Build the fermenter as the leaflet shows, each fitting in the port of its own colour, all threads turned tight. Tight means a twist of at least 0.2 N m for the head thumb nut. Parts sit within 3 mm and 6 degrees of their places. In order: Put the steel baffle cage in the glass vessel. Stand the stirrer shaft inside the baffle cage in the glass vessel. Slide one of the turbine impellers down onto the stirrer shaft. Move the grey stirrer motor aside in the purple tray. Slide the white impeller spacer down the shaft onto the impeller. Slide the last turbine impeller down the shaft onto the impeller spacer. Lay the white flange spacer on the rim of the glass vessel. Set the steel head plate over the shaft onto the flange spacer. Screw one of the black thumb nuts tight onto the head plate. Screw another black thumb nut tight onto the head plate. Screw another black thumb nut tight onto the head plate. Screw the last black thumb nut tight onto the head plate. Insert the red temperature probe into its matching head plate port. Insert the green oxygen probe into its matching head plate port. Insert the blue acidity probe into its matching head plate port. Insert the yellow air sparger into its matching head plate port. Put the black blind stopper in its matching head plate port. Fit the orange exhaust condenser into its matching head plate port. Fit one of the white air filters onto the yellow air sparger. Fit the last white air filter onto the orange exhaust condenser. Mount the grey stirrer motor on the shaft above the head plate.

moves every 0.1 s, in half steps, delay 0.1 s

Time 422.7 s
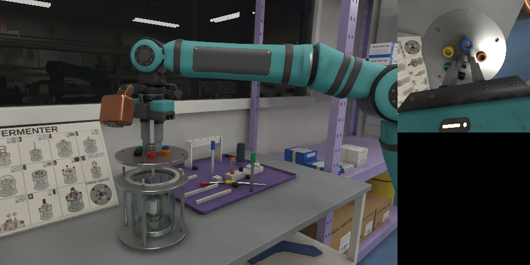C511 R472545419500600500587500451028

R502498500
R504500500
R504500500
R504500500
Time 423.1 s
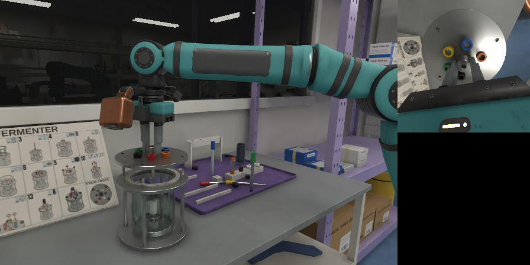C511 R472547419500600500587500451028

R504502500
R504502500
R504502500
R504502500
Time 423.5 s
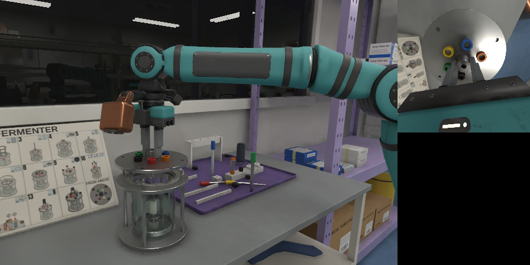C511 R472549419500600500587500451028

R502502500
R502502500
R502500500
R504500500
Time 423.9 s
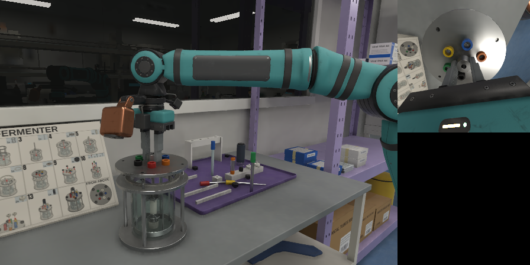C511 R472552419500600500587500451028

R504502500
R504502500
R504500500
hold
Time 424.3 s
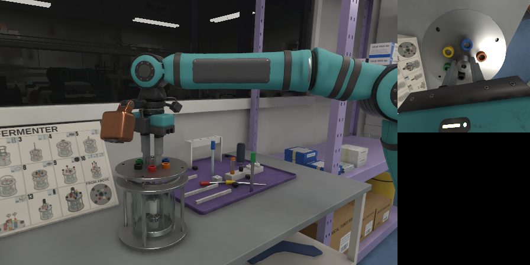C511 R472554419500600500587500451028

hold
hold
hold
R502490500
R502494500
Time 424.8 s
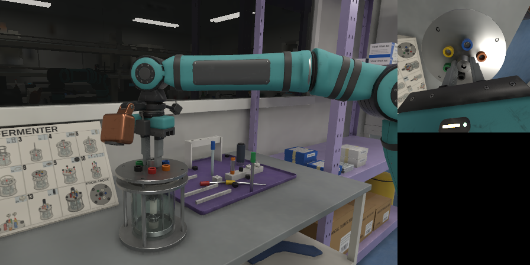C511 R472555419500600500587500451028

R504498500
R504500500
R504500500
R502500500
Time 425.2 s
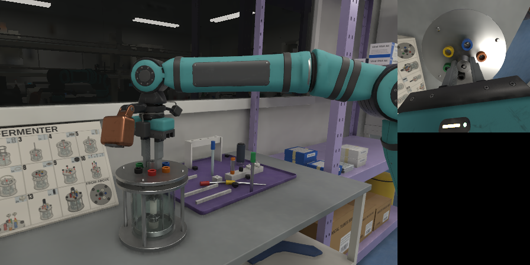C511 R472557419500600500587500451028

hold
R504490500
hold
hold
hold
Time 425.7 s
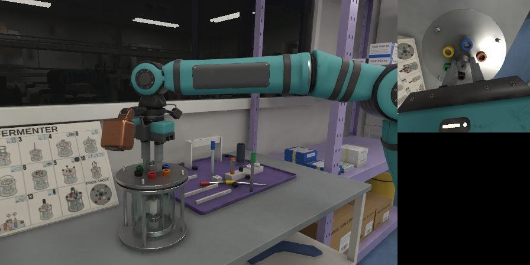C511 R472558419500600500587500451028

R502496500500500500510
R502496500500500500505
hold
R500504500500500500500
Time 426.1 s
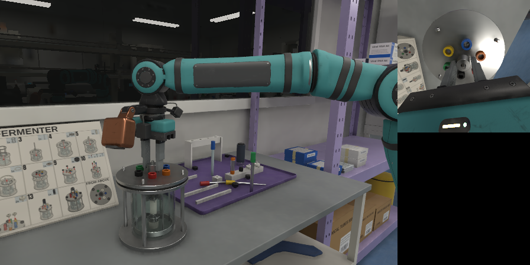C511 R473557419500600500587500451033

R502498500
R504472500
R508446506
R530428532500498500500
